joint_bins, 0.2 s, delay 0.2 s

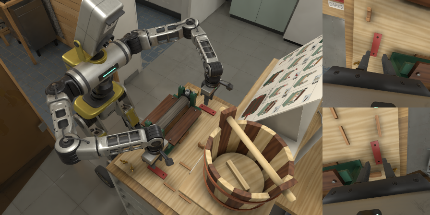R joints 97 31 -95 85 -85 88 -128, 502 -135 989, 1 0 -100, 4 -100 0, 35. L joints 105 52 -107 91 -81 85 -141, 485 288 988, 0 0 -100, 3 -100 0, 34. Torso joints 419. Base. Camera 819 -457 1932, -41 47 -79, 77 64 -2

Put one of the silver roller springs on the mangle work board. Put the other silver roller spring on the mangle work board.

142 122 137 128 140 143 137 82 144 123 135 131 140 145 138 80 128 128 128 128
